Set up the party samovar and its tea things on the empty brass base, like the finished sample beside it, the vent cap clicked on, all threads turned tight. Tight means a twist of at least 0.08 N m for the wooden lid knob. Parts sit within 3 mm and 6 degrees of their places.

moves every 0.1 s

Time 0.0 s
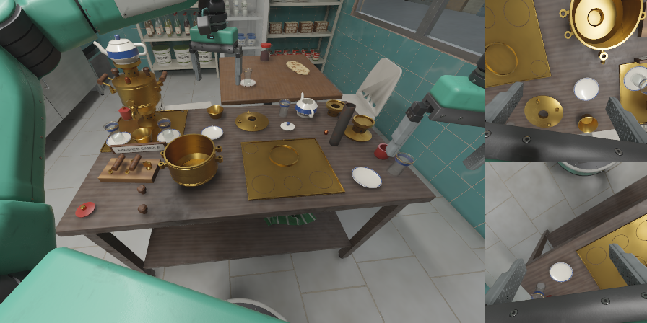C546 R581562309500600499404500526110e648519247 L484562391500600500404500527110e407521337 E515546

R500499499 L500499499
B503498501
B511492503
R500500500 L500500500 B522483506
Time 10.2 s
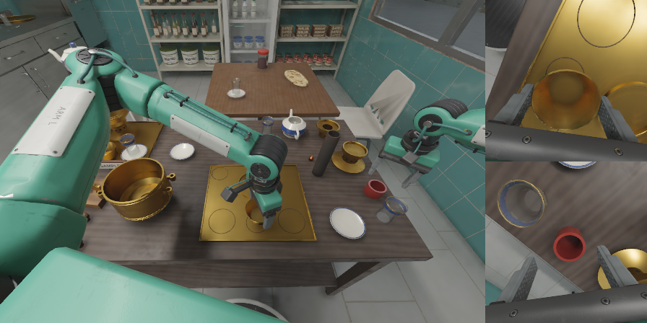C546 R610618342500600500418500557080e650542260 L512624319500600500466500594083e428543349 E515546

hold
R499503500 L498504498
R499510502 L496509497
R500518504 L495513496
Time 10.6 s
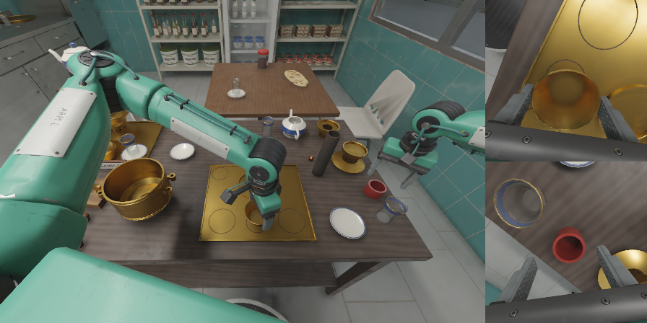C546 R610620343500600500418500557080e650543261 L512626319500600500466500594083e428544349 E515546

R500525505500501499500 L496514496
R500526503 L498512497
R500524501 L499508499
R499519500e498505505
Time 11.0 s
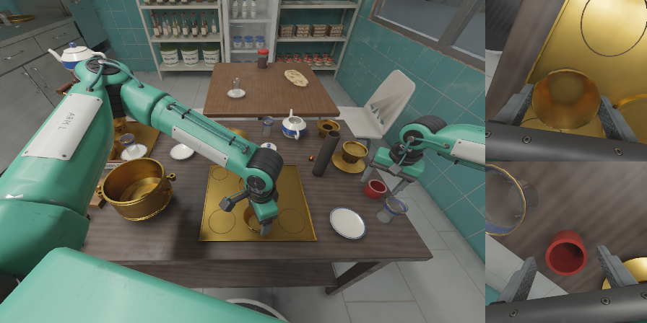C546 R610631344501600500419501558080e649548264 L511632318500600500467500594083e428548349 E515546

R499512499 L499501499
R499504500
hold
hold
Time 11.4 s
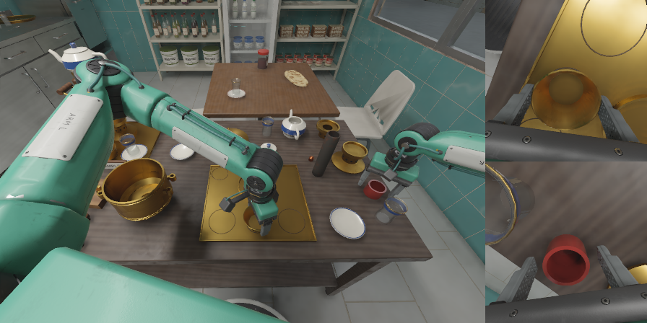C546 R610635344501600500419501558080e648549265 L511632318500600500466500594083e428548349 E515546

R499499499500500500460
hold
hold
hold
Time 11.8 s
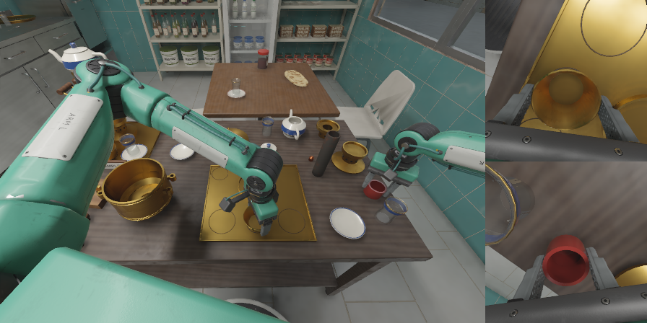C546 R610635344500600500419501558052e648549265 L511632318500600500466500594083e428548349 E515546

hold
hold
L499499499
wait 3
L499499500500500500515
hold
hold
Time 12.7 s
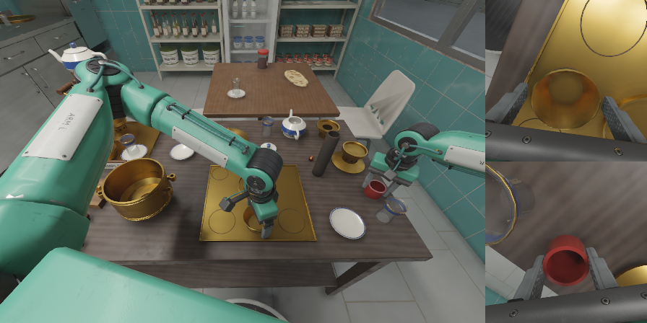C546 R610635344501600500419501558052e648549265 L511632318500600500466500594098e428548349 E515546

L500500499
R500496499 L500497499
R500489499 L499491499
R497480499 L497481499
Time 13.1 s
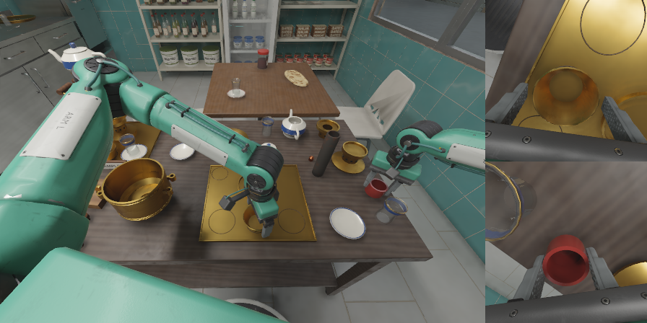C546 R610632344500600500419501558052e648548265 L511629318500600500466500594098e428547349 E515546

R492469498500499500500 L495467499500499500500
R482464496500497500500 L487457500500496500496
R466468493500495500500 L470456500500490500500e464474487
R450478491500494500500e489486516 L454462500500484500492e446478481
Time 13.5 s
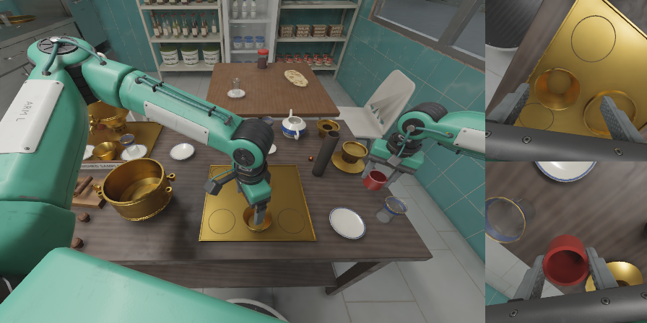C546 R599619342500600500415500553052e647543265 L502611318500600501456499590088e418537346 E515546

R439488490500493500500e484489523 L442473500500480500500e434490476
R435497489500492500500e480494529 L436483501500478500494e428498468
R434500489500492500500e476496532 L434486501499478500500e425503460
R436500491500492500500e473497534 L435486500499478500495
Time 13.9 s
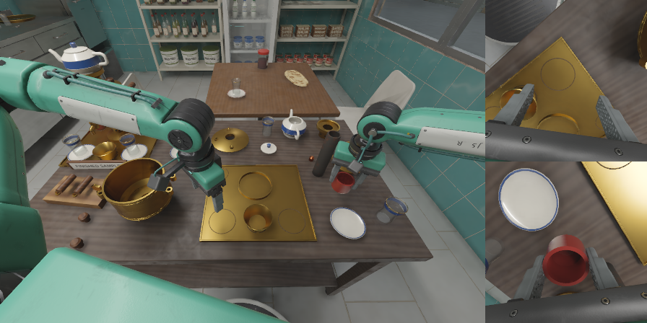C546 R571618338501600500410501543052e640539276 L475603319501600500430501571077e387535332 E515546

R435500494500492501500e467496537 L434486500500477501500
R435500498500491501500 L434487500500477501495
R435499503500491500500 L434486500500477501500
R435500507500492500500 L434486500500477501494
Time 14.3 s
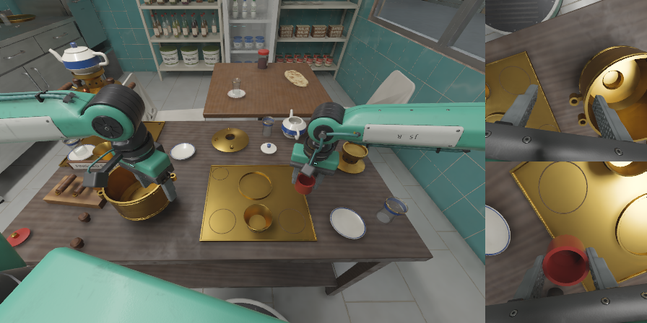C546 R543618338501600500405501531052e624537293 L447597319501600500410501543066e358544304 E515546

R436500512500492501500 L434486501500477501500
R438500517501491501500e447503532 L434486501500477501495
R440499521501491501500 L434486500499477501500
R441499524500492500500 L434487500499477501495e488537444
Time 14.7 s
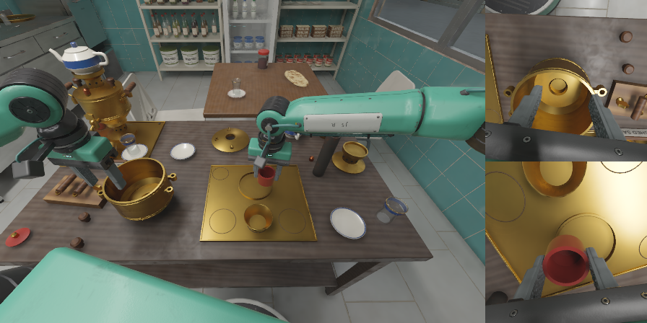C546 R516618347500600500402500518052e601539308 L418591320501600500400501510056e344562274 E515546

R442499528500492500500 L434490500500477502500e494530450
R443499530501492501500 L435498500500477502493e496516449
R444499530501492501500 L438512500500478501500e498499445
R450502527501492500500 L446528500500481501500e499486446
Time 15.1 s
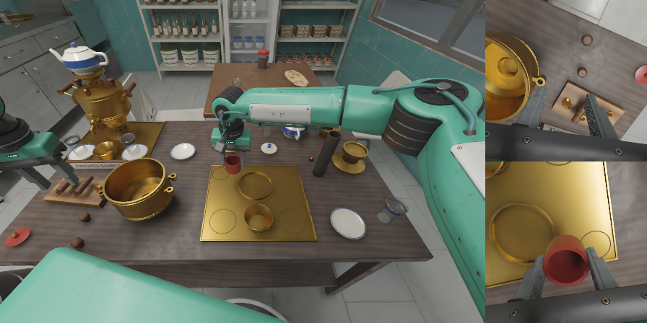C546 R490618360500600499400500506052e574544316 L391594321501600500403501477050e342570250 E515546

R461510521501494500500 L461544499500487502500e501477459
R475515515501496501500 L476553500500492502500e501481473
R490515508 L490553500e501489488
R499512503 L497547499e500494495
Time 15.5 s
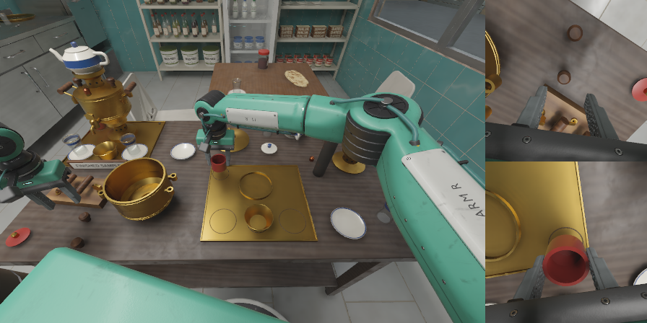C546 R481625365500600500400500501052e558550317 L383617321500600499406500467050e343563237 E515546

R502506500501500500500 L499532499e500497501
L499517499e500499502
L500507499
hold
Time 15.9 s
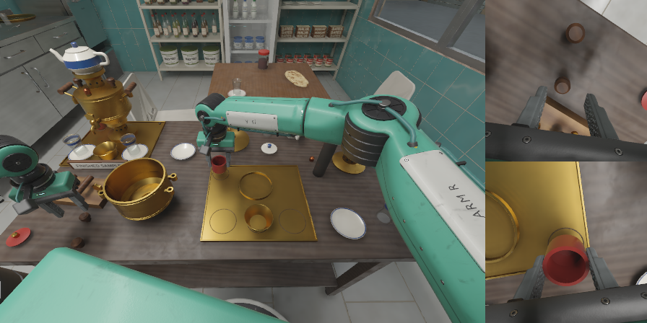C546 R481626366500600500400500501052e558551317 L382624321500600500406500467050e343562237 E515546

hold
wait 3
L502498499
R502498499
hold
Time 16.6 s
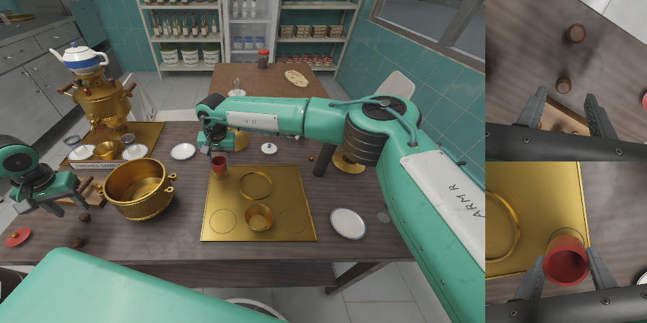C546 R481626366500600500400500501052e559551317 L383624321500600500406500467050e343562237 E515546

R501499499
hold
R500501499 L501501499
R499505500 L501506500
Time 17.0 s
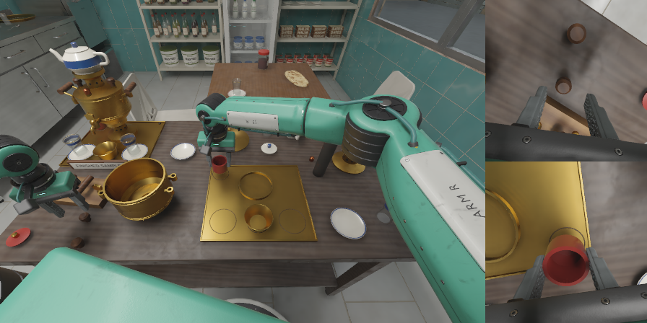C546 R481626366500600500400500501052e559552317 L383624321500600500406500467050e343562237 E515546

R499509501500500499500 L501513501
R499513502 L501521501
R499514501 L502524501501500500500
R500511500 L502519500e499500504
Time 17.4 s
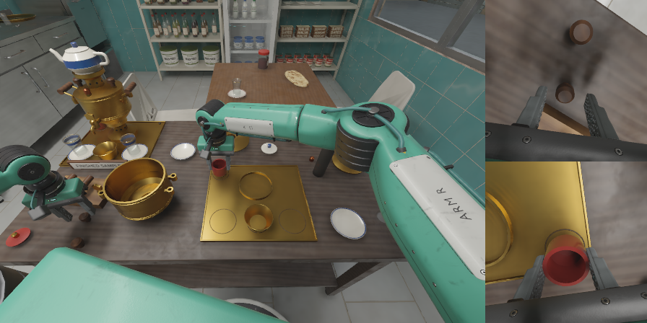C546 R480632367501600500400501501052e556555317 L383633322500600500406500467050e342561239 E515546

R500506499 L501511499e500503504
hold
hold
L500499499500500500462
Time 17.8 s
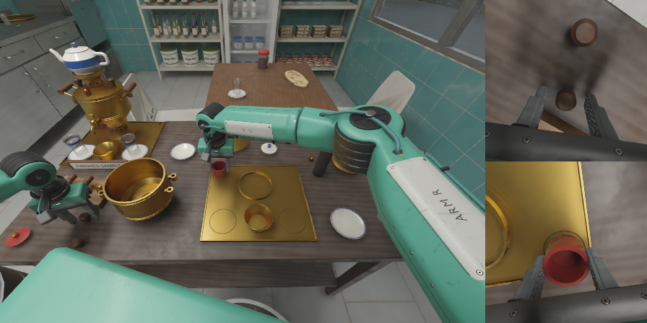C546 R480634367501600500400501501052e556556317 L383636322500600500406500467050e342562240 E515546

hold
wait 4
R501499499
R501498499
R501499499
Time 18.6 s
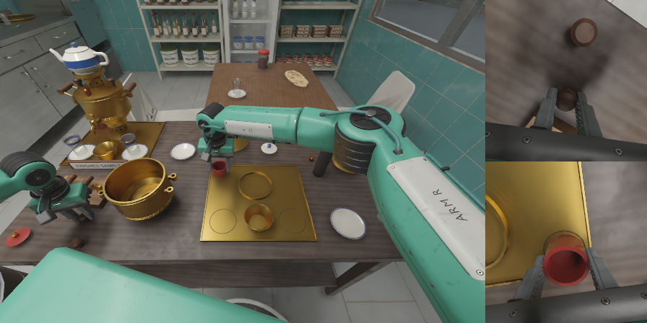C546 R480634367501600500400501501052e556556317 L383636322500600500406500467024e342561240 E515546

R501500499
hold
L501499499
hold
hold
R501501498500500500518
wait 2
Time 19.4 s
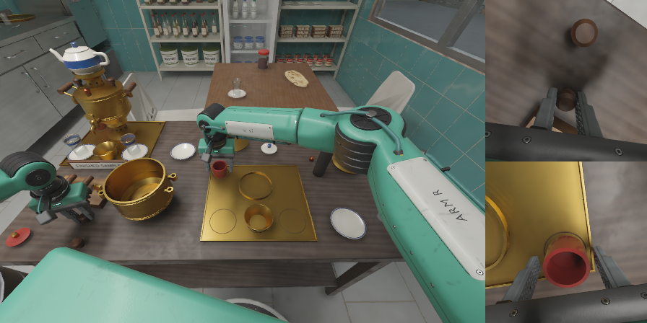C546 R480634367500600500400500501070e556556317 L383636322500600500406500467024e342561240 E515546

hold
R500497499 L500498499
R500492499 L500492499
R501484499 L501483499
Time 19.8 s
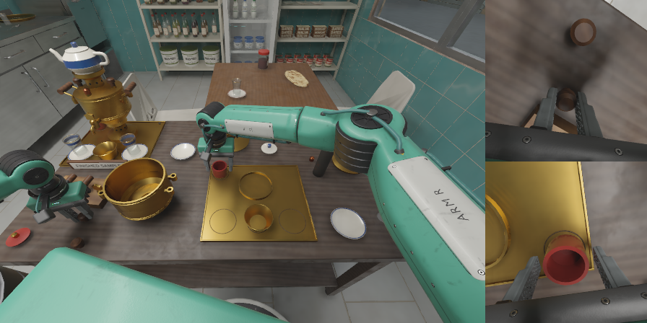C546 R480632367501600500400501501070e556556317 L383634322500600500406500467024e342561239 E515546

R502472498 L501468499
R505461497500500500503 L501455499e501505497
R516460491500501500500 L501444499e500507498
R529464485500502500505 L501437500e499504504
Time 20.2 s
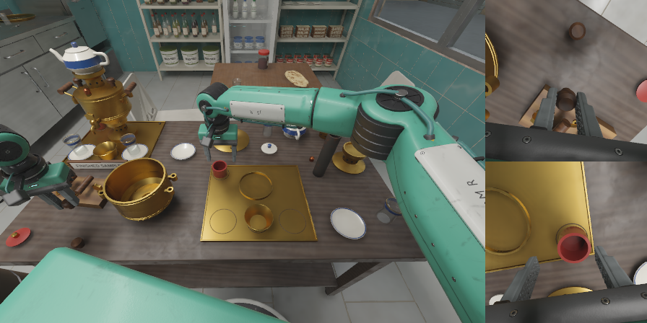C546 R485617364501600500400501502078e562547317 L383613322500600501406500467024e343563237 E515546

R543478479500502500500 L503435500500499500500e499501513
R552492475500502500505 L506436501500498500500
R556500473500503500500 L515438503500495500500
R557503472499503500505 L526443507499491501500
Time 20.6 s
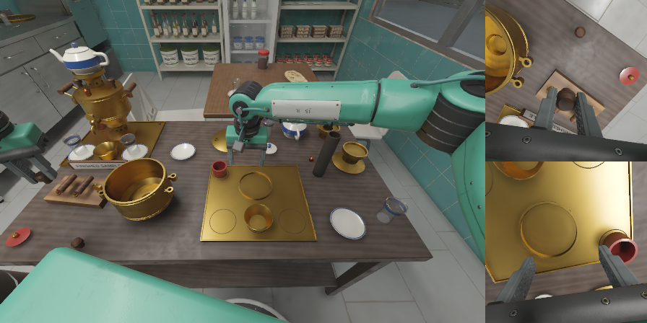C546 R507613354501600501400500505088e585540313 L387586323500600501408500462024e342563245 E515546

R557504471499503500500e555494481 L542457512499487501500e499461545
R557504471499503500505e554494477 L554473515500483500500
R557503470500503500500e552496474 L568485518500479499500
R557505473499503500505 L567499519500480499500
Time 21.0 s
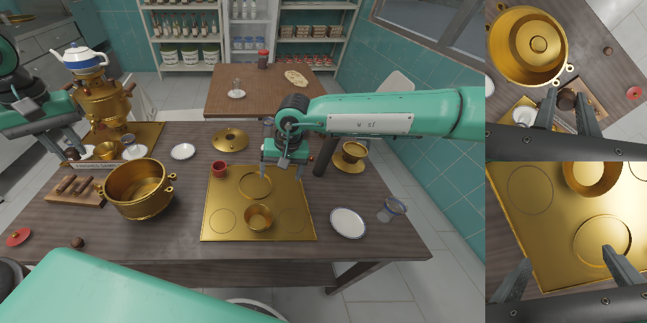C546 R531615341500600501400500510098e609537303 L410576330499600500420499439024e343554270 E515546

R557504473499503500500 L563506518501479499500
R557503471500503499505 L562508517501479499500
R557503471500503499500e545499460 L562508517501480499500
R556503472499503500507 L561508519500479499500e539506565
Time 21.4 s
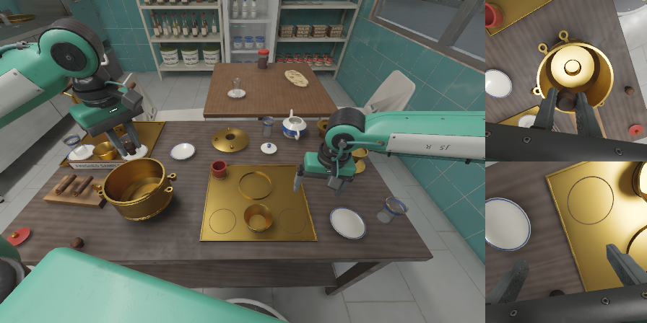C546 R556616329500600501401500514110e631537286 L437580337500600500443500418024e355560302 E515546

R556503472499503500500 L558508525500478500500e539493557
R555505472 L555508531501478500500
R542511478500502500500 L549509537501477500500
R527518486 L544510544501476499500
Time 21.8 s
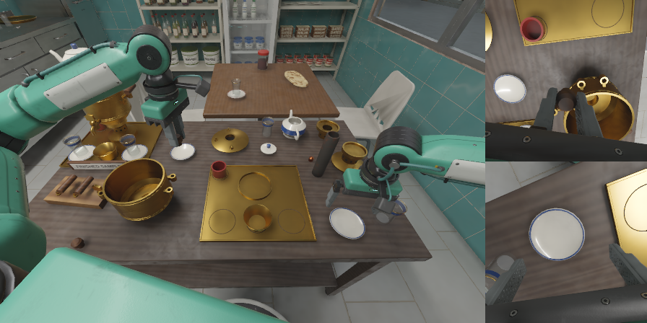C546 R576621319499600501402499518110e647541266 L460585352499600499474499403024e373559325 E515546

R514518493499501499500e506508492 L536510551501477499500e535480528
R505513497e501507500 L529510555501478500500e532478523
R501506499e499505502 L522507559502477500500e532493523
R500502499 L517509560501478499500e535502521
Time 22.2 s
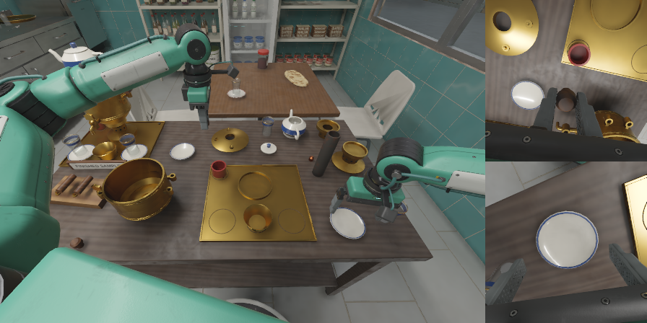C546 R579626317500600500402500518110e649544263 L474589377499600499508499400024e390554337 E515546

L512508562501479499500e535501519
L511509563501480500500e538501518
L511510562501480500500e543501518
L510511562502480500500e546500517
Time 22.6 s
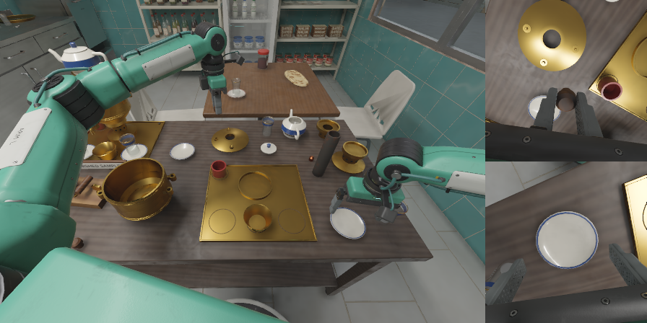C546 R578625317500600500402500518110e649543263 L480593404500600499538499408024e407554344 E515546

L509518559502481500500
L508528555502482500500
L506541545501485500500
L503547534501489500500
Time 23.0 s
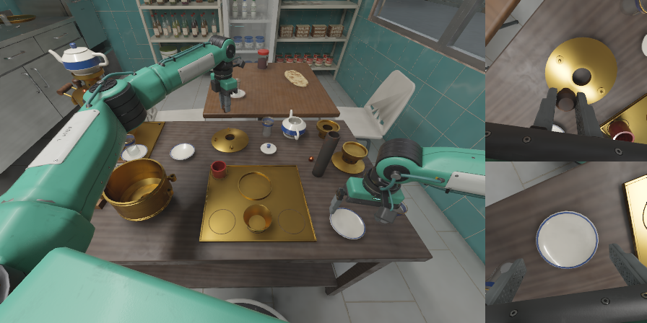C546 R578626317500600500402500518110e649544263 L485608425500600499559499420024e428558350 E515546

L500547521501493500500
L498542511501496500500
L496531505
L497519502
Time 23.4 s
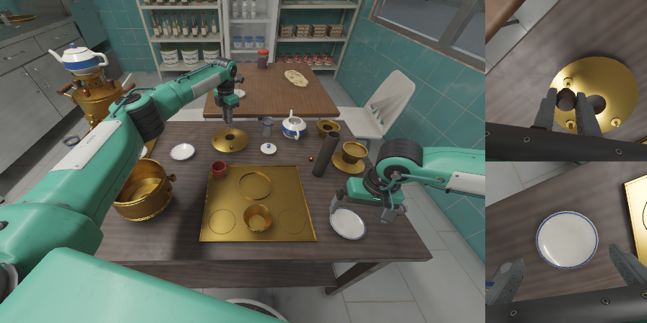C546 R578626317500600500402500518110e649544263 L485624430500600500564500423024e437567350 E515546

L498509499
hold
hold
hold
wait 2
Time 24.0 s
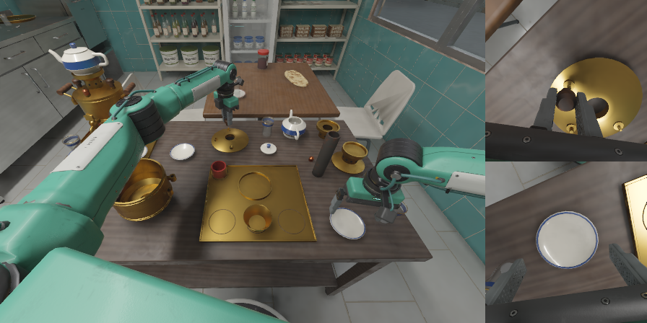C546 R578626317500600500402500518110e649544263 L485625430500600500564500423024e436568350 E515546

R498500500 L498499499
hold
L498499498
hold
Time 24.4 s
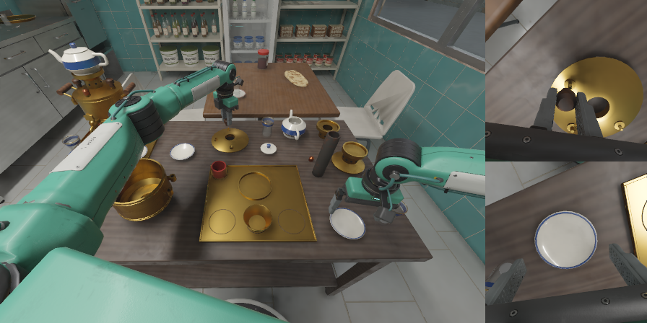C546 R578626317500600500402500518110e648544264 L485625430500600500564500423024e436568350 E515546

hold
hold
L500500499
L501502498
L501503498
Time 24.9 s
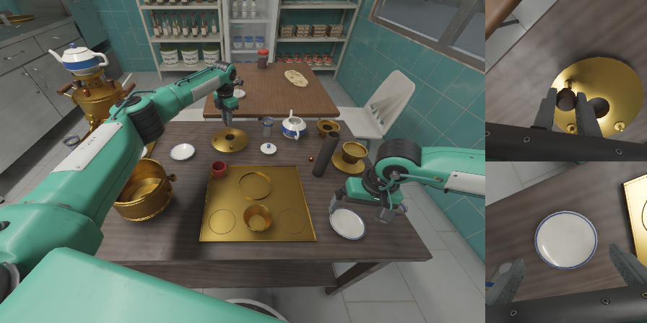C546 R578626317500600500402500518110e648544264 L485626430500600500564500423024e436568350 E515546

L501503498
L501503497
L501504497
L501504498
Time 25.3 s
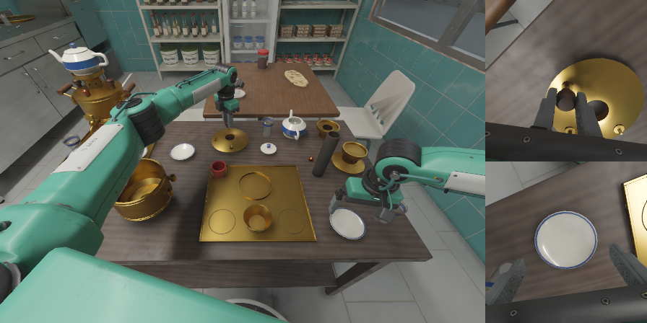C546 R578626317500600500402500518110e648544264 L485628430500600500564500423024e436569350 E515546

L501504498
L500504499
L499504499
L499503499
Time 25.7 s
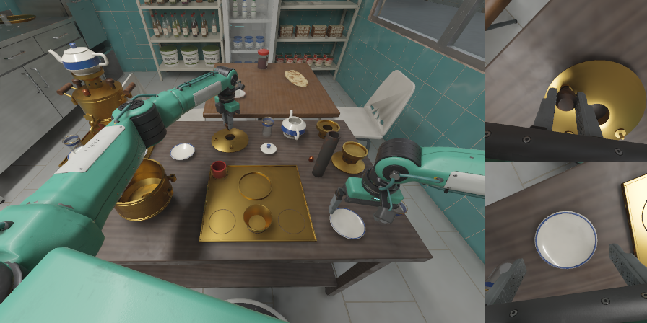C546 R578626317500600500402500518110e648544264 L486630430500600500564500423024e437571350 E515546

L499502499
hold
L499499499
hold
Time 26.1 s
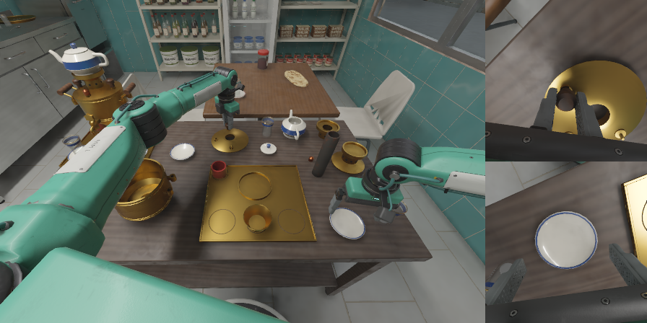C546 R578626317500600500402500518110e648544264 L486630430500600500564500423024e437571350 E515546

hold
hold
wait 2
L499499499500524501500
L499499499500548501500
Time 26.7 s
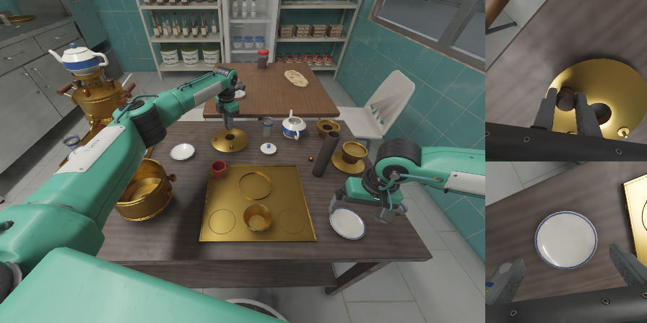C546 R578626317500600500402500518110e648544264 L486630430500600500551500414024e437571350 E515546

L500499499500555500500
L499499498500556500500e503498501
L499499498500556500500
L499499499499556500500
